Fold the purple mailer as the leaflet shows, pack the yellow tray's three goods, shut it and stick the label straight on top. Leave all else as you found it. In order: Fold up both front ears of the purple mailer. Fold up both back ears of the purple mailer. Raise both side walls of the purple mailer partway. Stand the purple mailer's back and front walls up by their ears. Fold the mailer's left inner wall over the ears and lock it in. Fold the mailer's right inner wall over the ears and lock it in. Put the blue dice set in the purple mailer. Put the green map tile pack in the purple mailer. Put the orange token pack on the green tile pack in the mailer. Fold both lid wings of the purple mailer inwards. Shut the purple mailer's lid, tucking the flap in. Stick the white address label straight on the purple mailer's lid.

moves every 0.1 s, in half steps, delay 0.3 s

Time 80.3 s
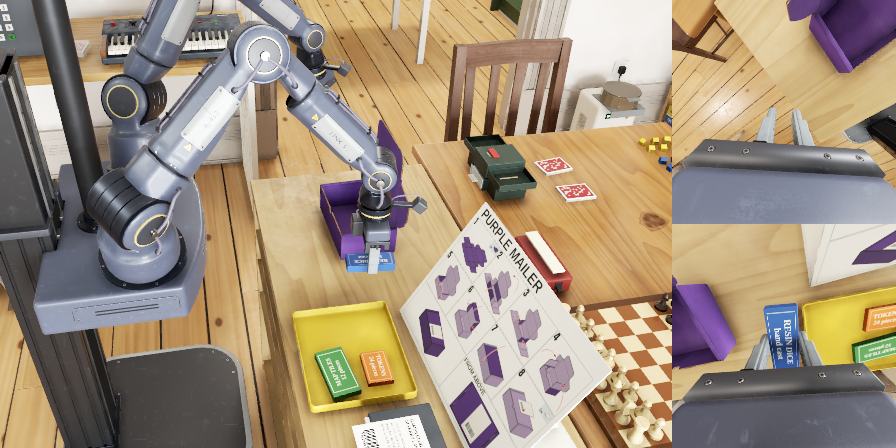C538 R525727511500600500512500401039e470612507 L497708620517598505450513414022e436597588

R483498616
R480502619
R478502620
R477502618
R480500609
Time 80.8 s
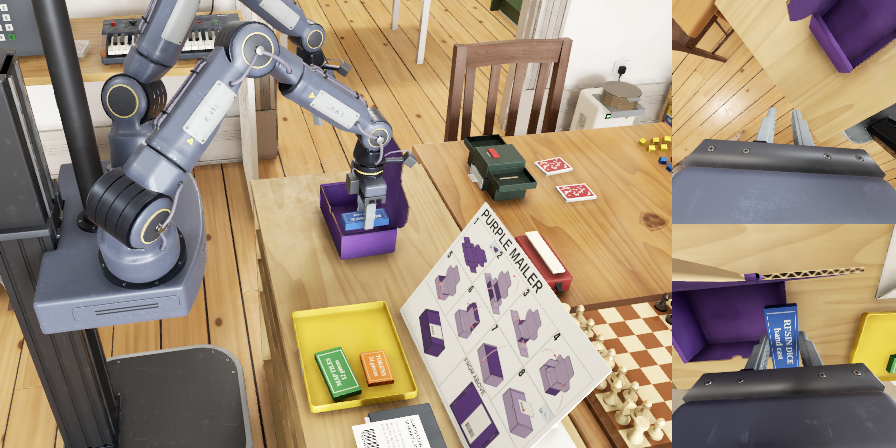C538 R522725544500600500525500403039e463618522 L497708620517598505450513414022e437597588

R484500589
R487500558
R493500529
R499498506
hold
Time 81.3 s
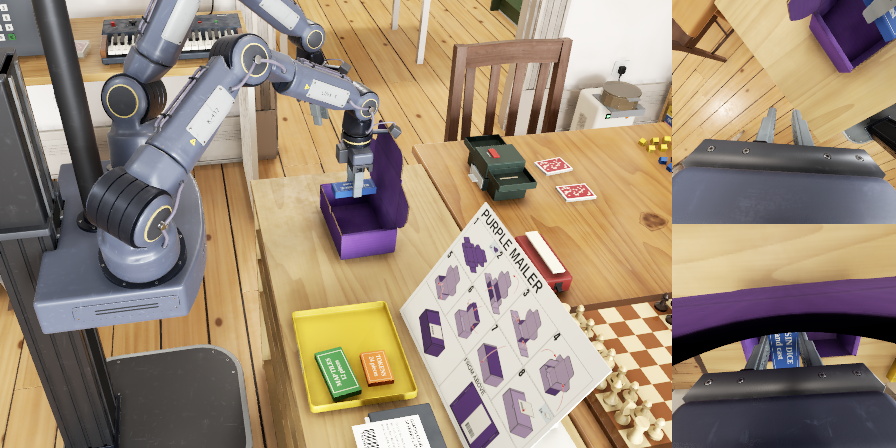C538 R517726573500600500525500403039e459629535 L497708620517598505450512414022e437597588

hold
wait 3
R499498496
hold
hold
hold
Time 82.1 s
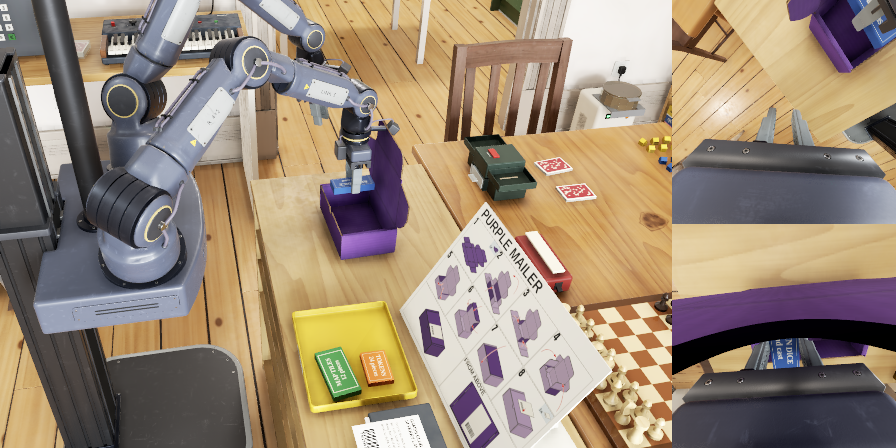C538 R516726575500600500525500403039e458631536 L497708620517598505450512414022e437597588

R499520498
R502544499e506532513
R502558499
R502562499
R502558499
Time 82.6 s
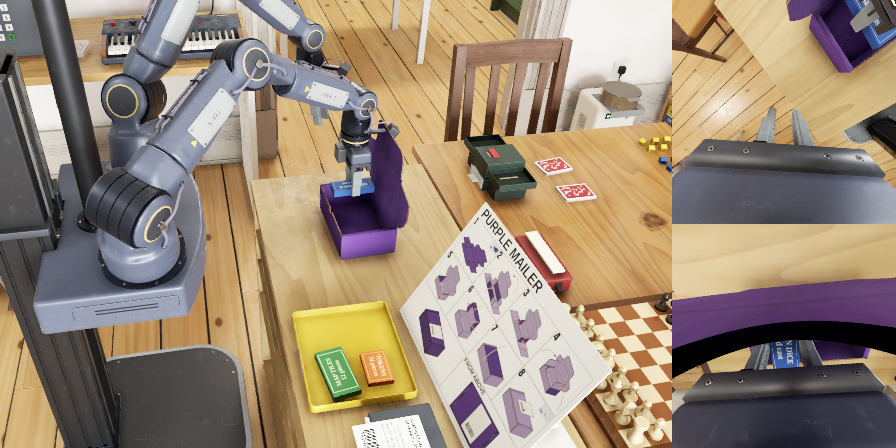C538 R516729575500600500525500403039e459632536 L497708620517598505450513414022e437597588

R502546499
R499534498
R499526498500500500510
R499518498500500500508
R499512498
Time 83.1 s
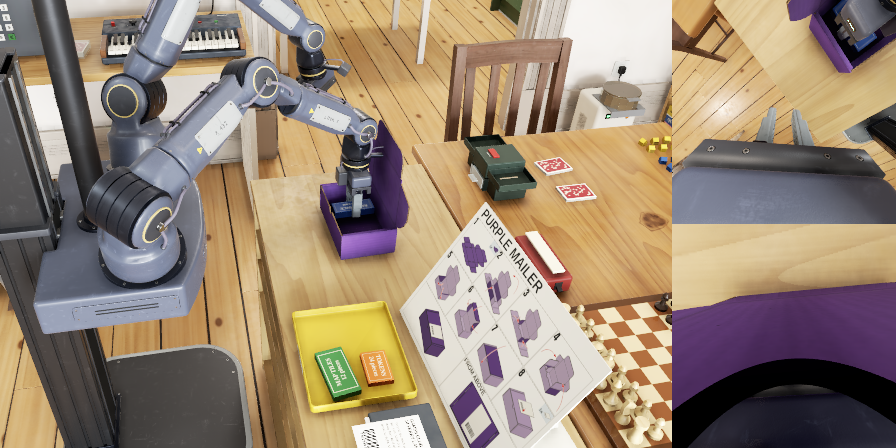C538 R517745575500600500525500403039e462643539 L497708620517598505450512414022e437597588

hold
hold
hold
hold
hold
